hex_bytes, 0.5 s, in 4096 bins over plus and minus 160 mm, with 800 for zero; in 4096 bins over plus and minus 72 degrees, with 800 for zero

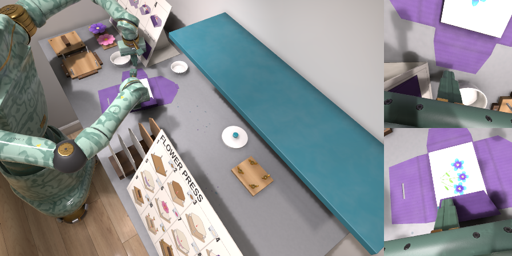R -199 835 680, -16 86 49, 95 -1 33, 0. L -225 833 906, -2 100 4, -94 -1 -33, 0. Base. Camera 870, 4 83 55, 100 -5 0

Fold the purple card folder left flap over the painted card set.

800800800800800800FFF7787F68597FB7EA800FFF800800800
